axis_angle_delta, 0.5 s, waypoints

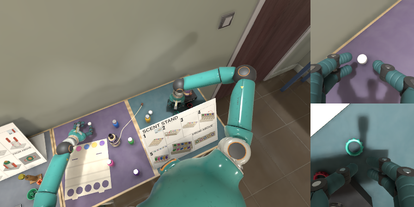R 460 -260 56, 2 2 -100, 65 76 3, 14, tips 0 -16 145, 12 15 146, -12 15 146. L 651 272 57, 61 -45 -65, -74 -62 -27, 33, tips 0 26 145, 12 -24 146, -12 -24 147. Base. Camera 81 98 1022, 42 -24 -87, -54 -84 -3

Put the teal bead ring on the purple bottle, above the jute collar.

right position: -1.8 1.4 -3.0; gripper: 1.4; thumb: 0.0 0.0 0.0; index: 0.0 0.0 0.0; middle: 0.0 0.0 0.0
left position: 0.0 0.0 0.0; gripper: 3.3; thumb: 0.0 -0.1 0.0; index: 0.0 0.0 0.0; middle: 0.0 0.0 0.0
base: 0.0 0.0 0.0
